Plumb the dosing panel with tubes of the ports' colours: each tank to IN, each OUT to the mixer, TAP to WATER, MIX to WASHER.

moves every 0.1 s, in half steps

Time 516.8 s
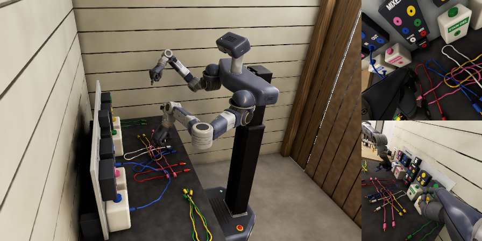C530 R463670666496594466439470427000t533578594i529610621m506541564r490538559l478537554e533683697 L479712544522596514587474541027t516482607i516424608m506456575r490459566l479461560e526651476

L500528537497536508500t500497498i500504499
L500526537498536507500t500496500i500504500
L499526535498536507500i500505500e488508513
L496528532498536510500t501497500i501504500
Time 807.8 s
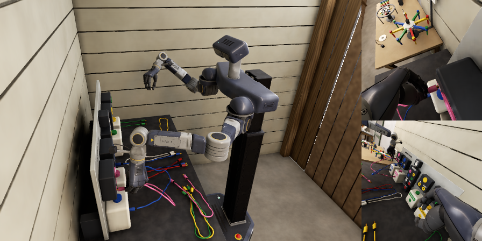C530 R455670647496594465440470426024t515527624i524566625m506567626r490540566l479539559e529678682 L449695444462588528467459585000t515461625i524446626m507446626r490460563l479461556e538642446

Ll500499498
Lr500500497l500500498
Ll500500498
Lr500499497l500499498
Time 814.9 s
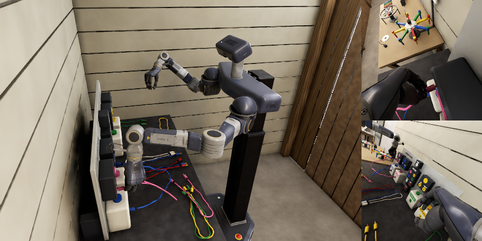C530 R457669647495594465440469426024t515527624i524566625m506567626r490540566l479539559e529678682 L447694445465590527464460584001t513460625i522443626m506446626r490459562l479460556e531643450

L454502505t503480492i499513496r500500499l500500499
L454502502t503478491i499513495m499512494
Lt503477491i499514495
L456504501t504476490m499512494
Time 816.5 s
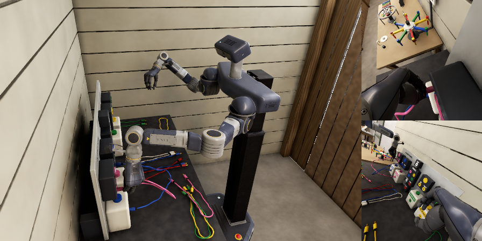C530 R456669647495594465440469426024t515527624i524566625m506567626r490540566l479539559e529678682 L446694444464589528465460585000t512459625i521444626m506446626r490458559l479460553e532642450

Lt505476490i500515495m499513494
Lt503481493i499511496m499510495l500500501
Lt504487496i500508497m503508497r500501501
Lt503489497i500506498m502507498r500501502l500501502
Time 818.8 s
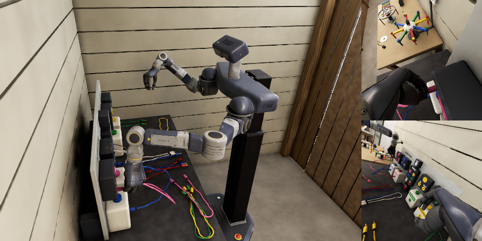C530 R455670647496594465440470426024t515527624i524566625m506567626r490540566l479539559e529678682 L447694444465589528466459585002t514461625i524444626m506445626r490459564l479461558e535642448

Lt501510499i500491499m500491499r500500502l500500502
Lt501510499i500491499m500491499
Lt500505500i500496500m500496500r500501501
Lt500501500m500499500
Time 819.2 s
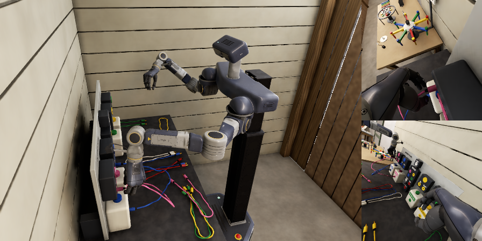C530 R455670647496594465440470426024t515527624i524566625m506567626r490540566l479539559e530678682 L447694444464589528466459585021t515471624i524435625m506435625r490460566l479461559e535642448

L504498499i500501500m500501500
L510496499i500501500
L516492500
L526484499
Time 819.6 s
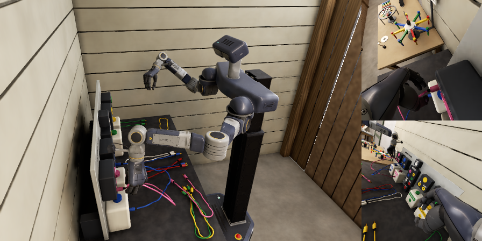C530 R455670647496594465440470426024t515527624i524566625m506567626r490540566l479539559e530678682 L450693444464589528466459585020t515471624i524436625m506436625r490460566l479461559e536642447

L534478497500500503500
L533480498e529486488
L527486501e520486493
L516492500
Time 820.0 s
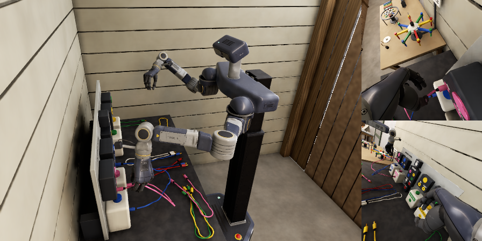C530 R455670647496594465440470426024t515527624i524566625m506567626r490540566l479539559e530678682 L456689444463589528467459585020t515471624i524436625m506436625r490460566l479461559e543639444

hold
hold
hold
L510496502i500499500m500499500
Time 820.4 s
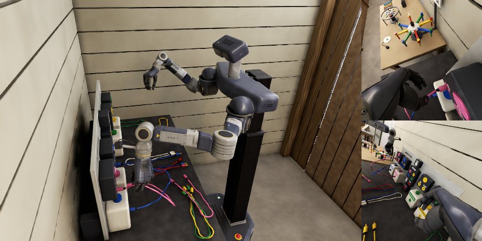C530 R455670647496594465440470426024t515527624i524566625m506567626r490540566l479539559e530678682 L456689443463589528467459585020t515471624i524436625m506436625r490460566l479461559e543639444

L520492504t500501500e509506495
L538488510e526510488
L556484513i500499500m500499500e541510483
L574484516t500501500
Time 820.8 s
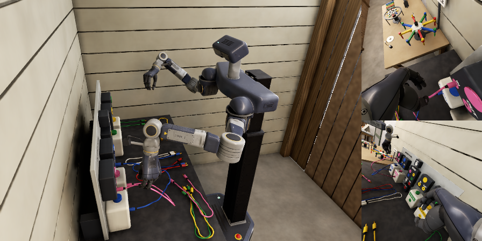C530 R455670647496594465440470426024t515527624i524566625m506567626r490540566l479539559e530678682 L465686446463589528467459585022t515472624i524435625m506435625r490460566l479461559e549640441

L588488520500500500500t500501500i500499500m500499500
L593496523i500499500
L593506523t500501500e575504489
L584514521e569502494
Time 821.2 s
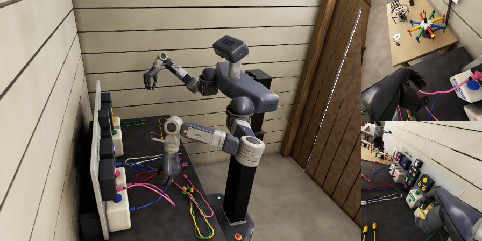C530 R455670647496594465440470426024t515527624i524566625m506567626r490540566l479539559e529678682 L485686451463589528467459585024t515473624i524434625m506434625r490460566l479461559e566641438

L570518517e558504497
L547514512e538508499
L526508506
L513504502
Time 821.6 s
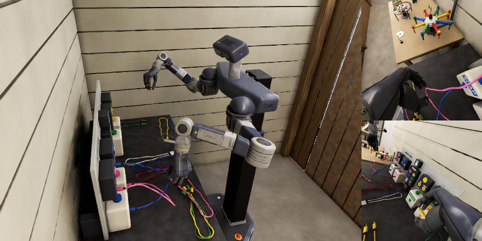C530 R455670647496594465440470426024t515527624i524566625m506567626r490540566l479539559e529678682 L493689453463589528467459585024t515473624i524434625m506434625r490460566l479461559e576642437

hold
hold
hold
B499496500
B495486500
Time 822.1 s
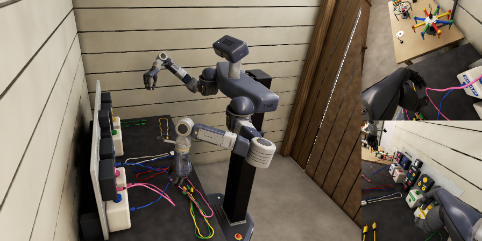C530 R455670647496594465440470426024t515527624i524566625m506567626r490540566l479539559e529678682 L494689453463589528467459585024t515473624i524434625m506434625r490460566l479461559e576642438

B490471500
B486458500
B484450501
B483447501
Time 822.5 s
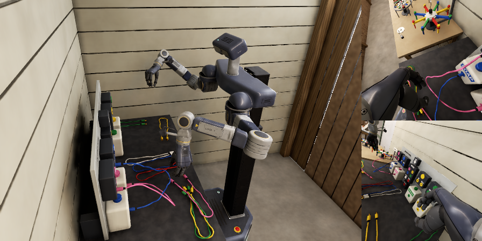C530 R456670665496594465440470426024t515527624i524566625m506567626r490540566l479539559e531678700 L495689471463589528467459585024t515473624i524434625m506434625r490460566l479461559e578642455

B484450501
B486457500
B490469500
B494484500
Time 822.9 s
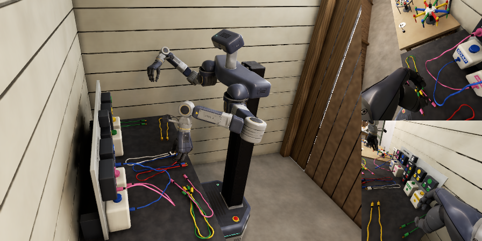C530 R457670685496593464440469426024t515527624i524566625m506567626r490540566l479539559e532678720 L496689491463589528466460585024t515473624i524434625m506434625r490460566l479461559e579642475

hold
hold
hold
hold
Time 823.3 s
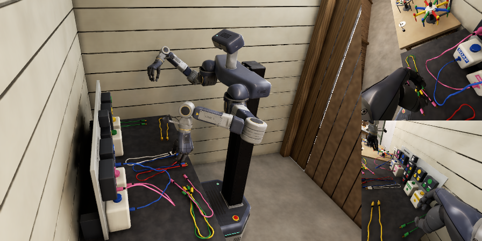C530 R458670685496594465440470426024t515527624i524566625m506567626r490540566l479539559e532678721 L497690491463589528466459585024t515473624i524434625m506434625r490460566l479461559e580642476

hold
hold
hold
hold
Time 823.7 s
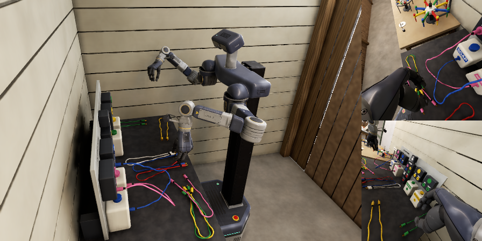C530 R458670686496594465440469426024t515527624i524566625m506567626r490540566l479539559e532678721 L497689492463589528466459585024t515473624i524434625m506434625r490460566l479461559e580642476

hold
R502502496502504499500
R502506490503510497500
R498504476505520496500
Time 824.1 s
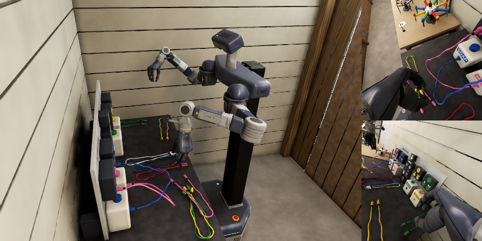C530 R458671685496594466437471428024t515527624i524566625m506567626r490540566l479539559e533679721 L497689492463589528466459585024t515473624i524434625m506434625r490460566l479461559e580642476

R494500456505526493500
R486494431505530493500
R480492412506532492500e481480503
R476496405506530492500e471470503
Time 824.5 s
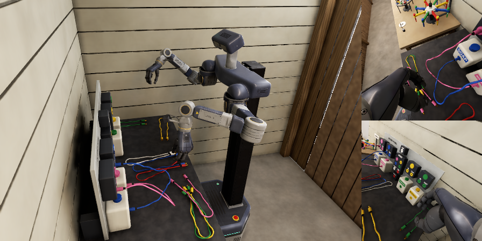C530 R454670671494596472421478442024t515527624i524566625m506567626r490540566l479539559e532677721 L497689492463589528466459585024t515473624i524434625m506434625r490460566l479461559e580642476

R478502403505530493500e462468498
R481514403502528493500e452472491
R483528406502526493500e449476486
R488544415502526493500
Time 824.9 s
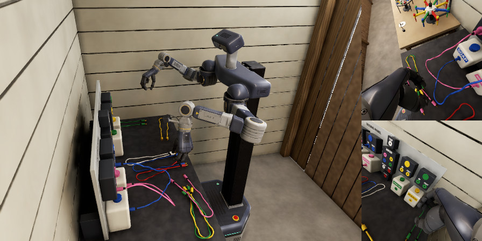C530 R449674650495597476410485459024t515527624i524566625m506567626r490540566l479539559e522671720 L497689492463589528466459585024t515473624i524434625m506434625r490460566l479461559e580642476

R495558423502526493500
R505570432499524493500
R512578443500522494500e473522478
R519586455500520494500e485532479
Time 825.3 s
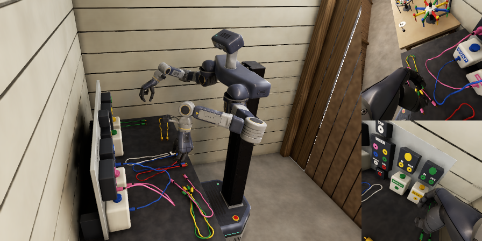C530 R449689635496598478403490476024t515527624i524566625m506567626r490540566l479539559e514673715 L497689492463589528466459585024t515473624i524434625m506434625r490460566l479461559e580642476

R527590464500518494500e494540481
R533590474499514496500e510548484
R537590482500510497500e521554485
R541590489502506499500e536554493
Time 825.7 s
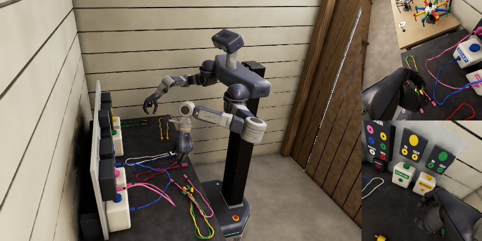C530 R456709628497598479401494486024t515527624i524566625m506567626r490540566l479539559e516684712 L497689492463589528466459585024t515473624i524434625m506434625r490460566l479461559e580642476

R543586492e546552495
R544578496e551546495
R541570499e551538498
R535558501e544526499
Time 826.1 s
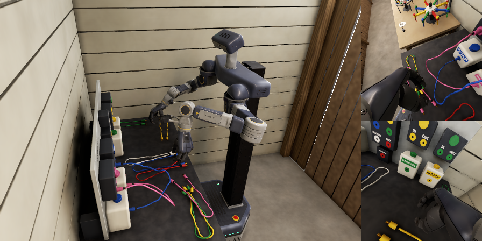C530 R465727627497598479401494487024t515527624i524566625m506567626r490540566l479539559e527694711 L497689492463589528466459585024t515473624i524434625m506434625r490460566l479461559e580642476

R531546502
R528538502
R525534502
R518524503
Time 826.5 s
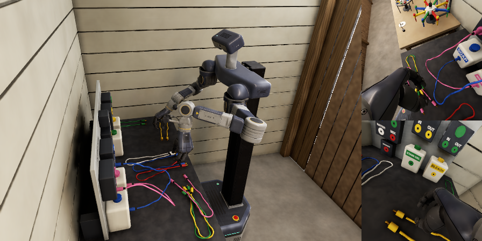C530 R470735627497598479401494487024t515527624i524566625m506567626r490540566l479539559e535697711 L497689492463589528466459585024t515473624i524434625m506434625r490460566l479461559e580642476

R511516504
hold
hold
hold
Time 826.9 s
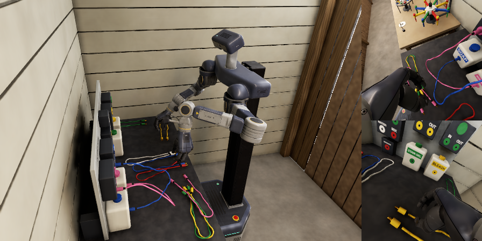C530 R472738627497598479401494487024t515527624i524566625m506567626r490540566l479539559e537698711 L497689492463589528466459585024t515473624i524434625m506434625r490460566l479461559e580642476

R503504495
R505512485m500499500
R506520474502502499500t501505499i499497499m500497499
R508526467t501500500i499500500m500499500
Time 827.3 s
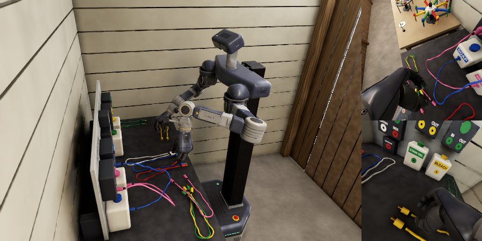C530 R472740625497598479401494488024t515527624i524566625m506566625r490540566l479539559e536701708 L497689492463589528466459585024t515473624i524434625m506434625r490460566l479461559e580642476

R507528468503500500500t501507499i499497500m500497499r500500499
R506528474t500499501i500501501m500501500r500500501
R505524485
R503520495500500500500
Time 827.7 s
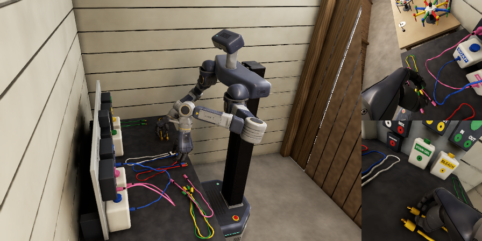C530 R474747618497598481401495488019t516531624i523564625m506564625r490540566l479539559e534706703 L497689491463589528466459585024t515473624i524434625m506434625r490460566l479461559e580642476

R502514499
R502510499t500499500
hold
R501502502
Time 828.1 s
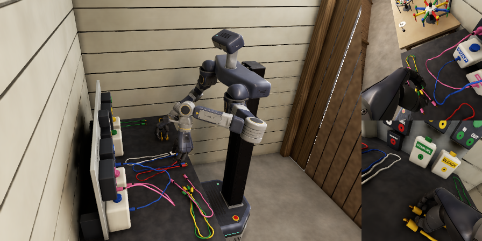C530 R474749617497598481401495488022t515529624i523565626m506566625r490540566l479539559e535706702 L497689492463589528466459585024t515473624i524434625m506434625r490460566l479461559e580642476

Rt500504500i500495500m500496500
Rt500505500i500494500
Ri500494500m500495500
Rt500505500i500493500m500495500
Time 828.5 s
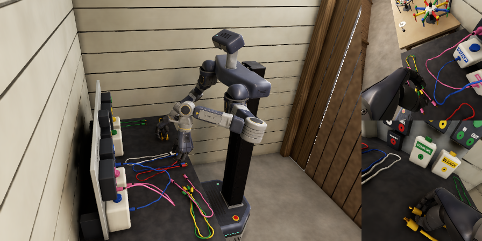C530 R474749617497598481401495488015t515531625i523560626m506562625r490540566l479539559e535706702 L497689491463589528466459585024t515473624i524434625m506434625r490460566l479461559e580642476

Rt500501499i500498499m500495500
Ri500499499m500495500
Rt500500499m500495500
Rt500507499i500495499m500499499r500500499
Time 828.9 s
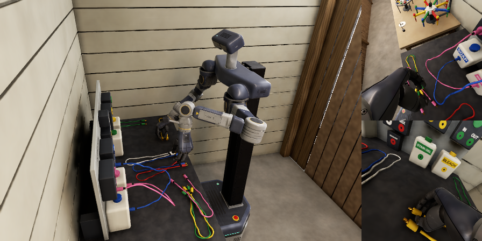C530 R473749617497598481401495488013t515530624i524559625m506557625r490540566l479539559e535706702 L497689491463589528466459585024t515473624i524434625m506434625r490460566l479461559e580642476

Rt501516496i499491498m500496498r500500497l500500498
Rt502523493i498488497m499493496
R503500503t502523492i497488496m499492496r500500497l501500497
R501496502m499491496r500500497
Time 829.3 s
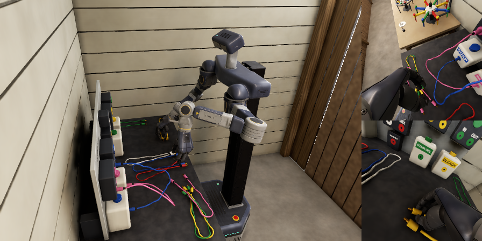C530 R474749617497598481401495488009t515534624i524558626m506557625r491540563l479539557e535706702 L497689491463589528466459585024t515473624i524434625m506434625r490460566l479461559e580642476

R500490503i497487495l501501498
R501478502t503522492r500500497l500500498
R503466500r500500497l500500498
R503456500e483492502
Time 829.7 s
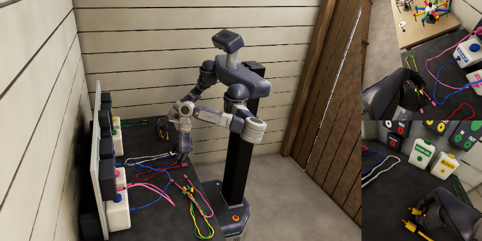C530 R474745617497598481401495488009t515534624i523558626m506557625r491540560l479540554e534706702 L497689492463589528466459585024t515473624i524434625m506434625r490460566l479461559e580642476

R501452502m500490496r499501497l500501498
R501458502
R501470502
R501484502i498486495m499490495r500501499l500501498
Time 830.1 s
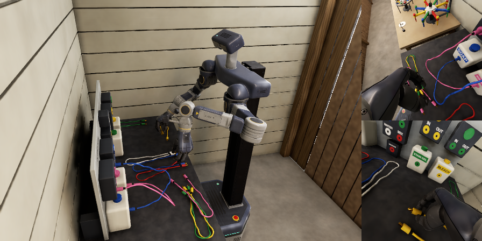C530 R474736617497598481401495488009t515533624i523557626m507556625r490541558l478541552e531705702 L497689491463589528466459585024t515473624i524434625m506434625r490460566l479461559e580642476

hold
hold
R494494508500504500500t503523492r500501499
R483486517499510498500
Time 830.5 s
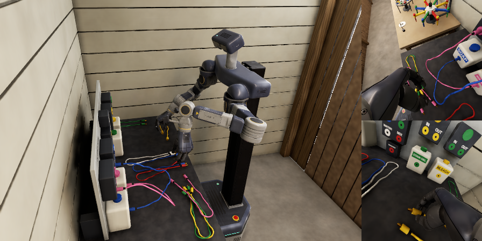C530 R473735618497598481401495489009t515533624i525557626m507556625r490542557l478541551e530705702 L497689491463589528466459585024t515473624i524434625m506434625r490460566l479461559e580642476

R467480529499520498500
R452480539499530498500
R440482544497534500500
R434486546497536500500e477502485
